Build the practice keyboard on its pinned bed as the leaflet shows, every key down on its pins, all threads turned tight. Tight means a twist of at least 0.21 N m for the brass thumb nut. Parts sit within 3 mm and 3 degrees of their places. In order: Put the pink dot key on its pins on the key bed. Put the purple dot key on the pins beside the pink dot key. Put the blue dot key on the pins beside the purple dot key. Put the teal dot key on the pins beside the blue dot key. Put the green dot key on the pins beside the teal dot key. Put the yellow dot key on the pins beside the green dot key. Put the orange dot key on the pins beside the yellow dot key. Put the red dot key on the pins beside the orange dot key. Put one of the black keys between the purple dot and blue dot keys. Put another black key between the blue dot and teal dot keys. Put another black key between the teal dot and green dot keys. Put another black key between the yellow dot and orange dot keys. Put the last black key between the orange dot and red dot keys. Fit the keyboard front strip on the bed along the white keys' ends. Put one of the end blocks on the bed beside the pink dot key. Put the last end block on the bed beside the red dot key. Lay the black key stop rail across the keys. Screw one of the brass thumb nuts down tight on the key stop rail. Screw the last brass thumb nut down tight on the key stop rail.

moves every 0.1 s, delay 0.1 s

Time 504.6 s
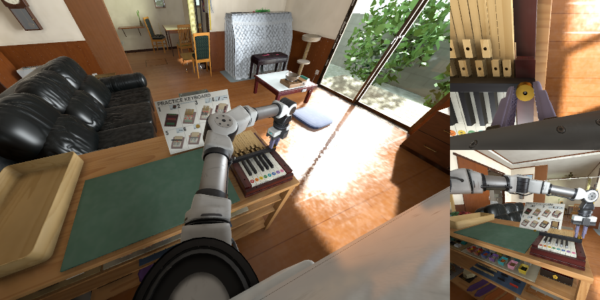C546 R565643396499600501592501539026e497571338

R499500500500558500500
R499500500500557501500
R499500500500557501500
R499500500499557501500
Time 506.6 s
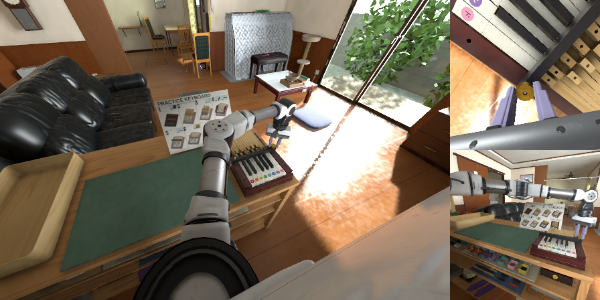C546 R565643395499600500411500546026e495576338

R499500502501515501500
hold
hold
R500500500500500500500
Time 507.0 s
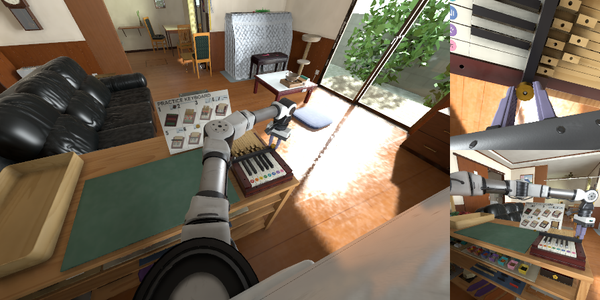C546 R565643395499600500424499565026e495576338

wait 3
R500500500500499500510
R500500500500500500507
R500500500500500500500
hold
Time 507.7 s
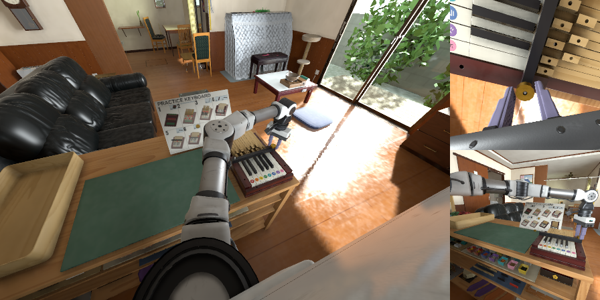C546 R565643395499600500424499565036e495576338

R500500500500498500500
R500500501501481500500
R500500502501460500500
R500500501501446500500
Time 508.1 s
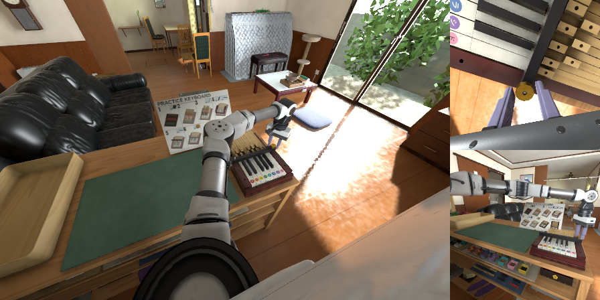C546 R565643395499600501410499543033e495576338

R500500500500443500500
R500500500500442500500
R499500500500442500500
R500500500501443500500
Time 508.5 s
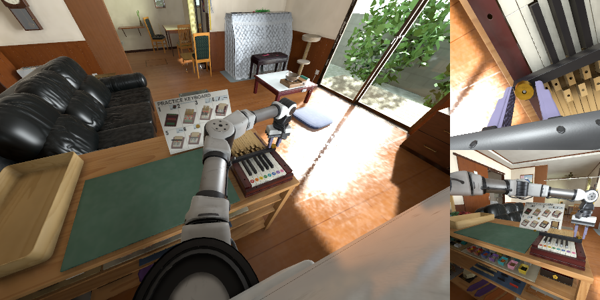C546 R565644395498600501410499456033e496575338

R500500500501443500500
R500499500500442499500
R500499500500442499500
R500500500500443500500
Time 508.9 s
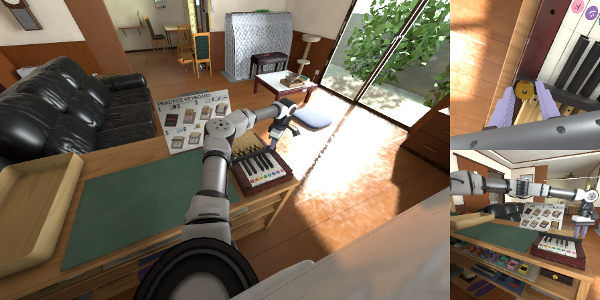C546 R565643395499600501460500408033e496574338

R500500500501443500500
R500500500501442500500
R500500500501442500500
R500500500500443500500
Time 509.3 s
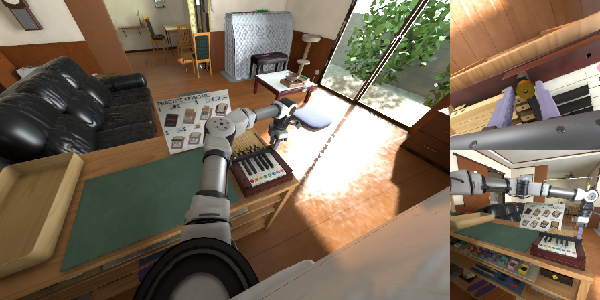C546 R565643395498600501548502412033e496573338

R500500500500443499500
R500500500501442499500
R500500500501442500500
R500500500500443500500
